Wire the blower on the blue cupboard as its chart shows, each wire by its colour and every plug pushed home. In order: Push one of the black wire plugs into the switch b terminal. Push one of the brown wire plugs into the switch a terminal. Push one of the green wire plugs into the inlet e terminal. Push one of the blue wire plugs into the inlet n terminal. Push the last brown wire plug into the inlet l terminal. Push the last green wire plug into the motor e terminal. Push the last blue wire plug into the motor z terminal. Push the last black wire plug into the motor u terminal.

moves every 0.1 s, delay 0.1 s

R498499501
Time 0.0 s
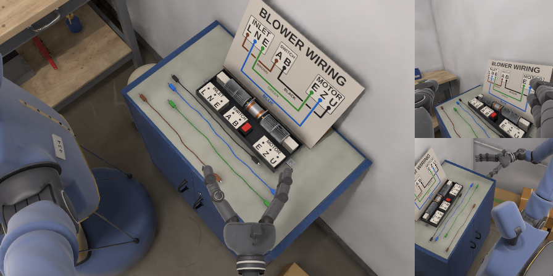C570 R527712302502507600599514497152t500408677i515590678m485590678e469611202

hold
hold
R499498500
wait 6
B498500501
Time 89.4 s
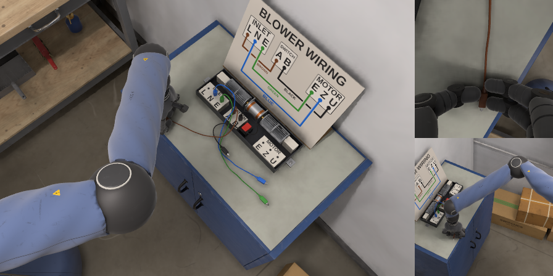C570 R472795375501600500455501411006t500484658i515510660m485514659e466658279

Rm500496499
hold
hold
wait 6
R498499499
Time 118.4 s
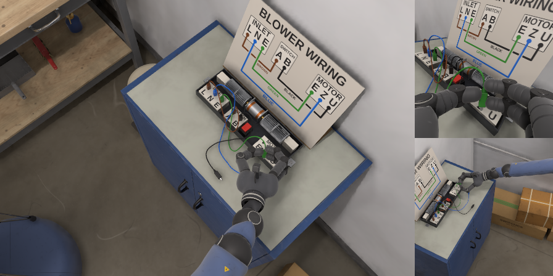C570 R548767337531537588595486472004t500485658i515509660m485513660e459681186

R497507521524516496500
R498511519521514496500e487556530
R500514516518511496500e487553534
R502516513513508496500e486548533
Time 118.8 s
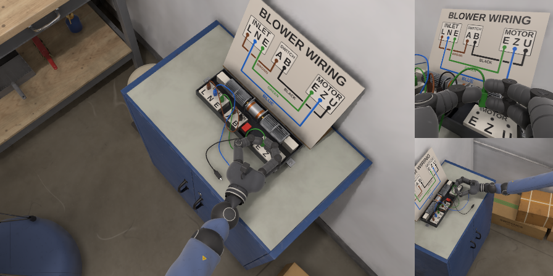C570 R549770345550509586587493450004t500485658i515509660m485513660e454700192

R502516509509506497500e484544527
R501511506506504498500e485535520
R500507503504502498500m500492496e489525514
R499502501t500508496i500494497m500493497
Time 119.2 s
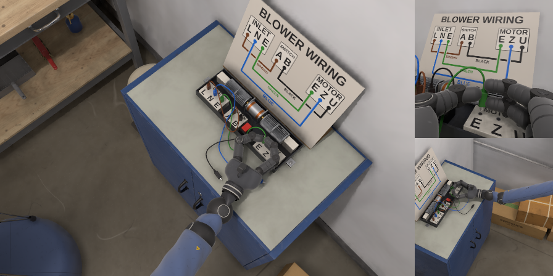C570 R550775349556498583583496444004t500485658i515509660m485513660e449715201

Rt500507496m500494497
R499498500500501500500
hold
hold
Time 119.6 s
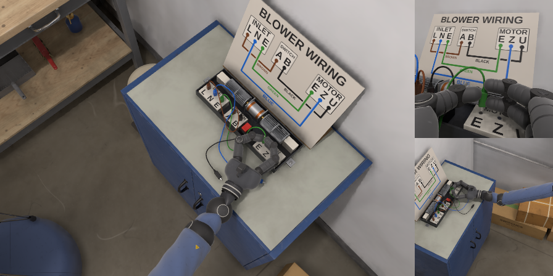C570 R550776349556497583583496444004t500485658i515509660m485513660e448718203

R499499501497500500500
R499500502495500500500
R499501501496500499500m500493497
R498502501m500494497
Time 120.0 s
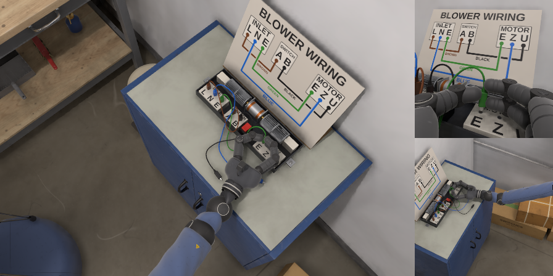C570 R551777350556500583582494444004t500485658i515509660m485513660e449716203

R498503501499500500500
R499502500
hold
Rt500508496m500493496
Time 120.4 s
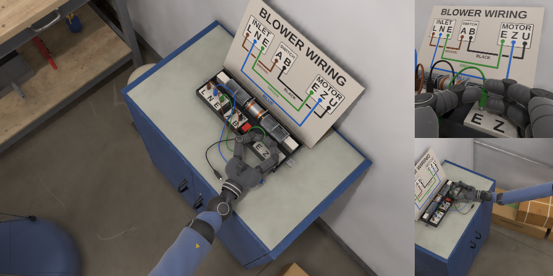C570 R551778350556501583582493444004t500485658i515509660m485513660e449717203

Rt500509495i500493496m500492496
Rt500510494i500492496m500491495
R498500500t500512493i500491495m500490494
R498502499t500514492i500489494m500488494
